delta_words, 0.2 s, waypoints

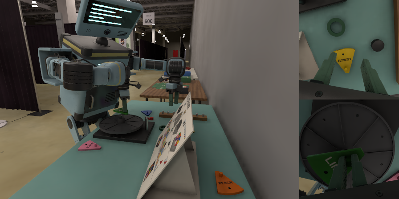R -141 297 863, 2 100 4, 27 3 -96, 10. L 141 273 908, -1 100 0, 63 1 78, 46. Base. Camera 433, 0 27 96, 100 0 0

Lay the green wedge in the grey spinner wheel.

R left 5 up 5 away 31 tipaway 1 cw 21 tipleft 1 close 10 L up 1 tipaway 0
